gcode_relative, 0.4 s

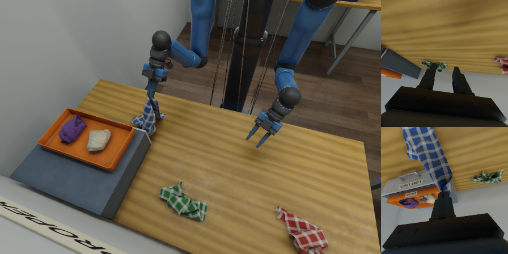R 449 -328 272, 58 -12 -81, 13 99 -5, 2. L 469 153 169, 59 -32 -74, 41 91 -7, 41. Base. Camera 909 60 885, -49 -22 -84, -35 94 -4

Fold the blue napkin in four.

T1 G91 G1 X26.3 Y62.1 Z30.3 A10.5 B-5.5 C-5.1 S2.9
T2 G91 G1 X-26.7 Y-28.2 Z-0.1 A0.2 B-4.1 C-7.3 S41.0
